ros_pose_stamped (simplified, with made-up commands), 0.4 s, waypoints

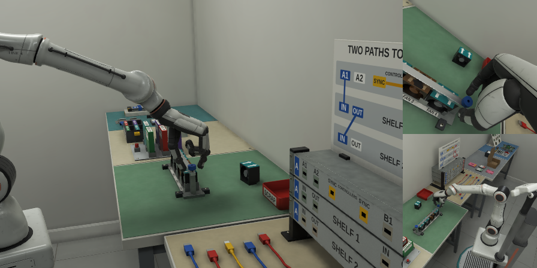R 618 -87 106, 4 -1 -100, 98 -21 4, 18, tips 21 39 177, 22 94 178, 9 62 105, -14 58 93, -31 56 83. Base. Camera 120 -1239 530, 41 88 -25, 90 -43 -4
pose: {position: {x: 0.6184, y: -0.0866, z: 0.1057}, orientation: {x: 0.776, y: 0.630, z: 0.013, w: 0.015}}
gripper: {position: 0.0177}
thumb: {thumb_x: 0.0215, thumb_y: 0.0389, thumb_z: 0.1769}
index: {index_x: 0.0222, index_y: 0.0942, index_z: 0.1781}
middle: {middle_x: 0.0086, middle_y: 0.0617, middle_z: 0.1051}
ring: {ring_x: -0.0141, ring_y: 0.0580, ring_z: 0.0929}
little: {little_x: -0.0310, little_y: 0.0564, little_z: 0.0834}
base: {forward: 0.0000, left: 0.0000, turn_left: 0.000}

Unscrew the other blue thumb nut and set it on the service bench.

pose: {position: {x: 0.6185, y: -0.0865, z: 0.1080}, orientation: {x: 0.776, y: 0.630, z: 0.013, w: 0.015}}
gripper: {position: 0.0081}
thumb: {thumb_x: 0.0213, thumb_y: 0.0436, thumb_z: 0.1762}
index: {index_x: 0.0220, index_y: 0.0859, index_z: 0.1782}
middle: {middle_x: 0.0085, middle_y: 0.0616, middle_z: 0.1052}
ring: {ring_x: -0.0141, ring_y: 0.0570, ring_z: 0.0939}
little: {little_x: -0.0302, little_y: 0.0556, little_z: 0.0851}
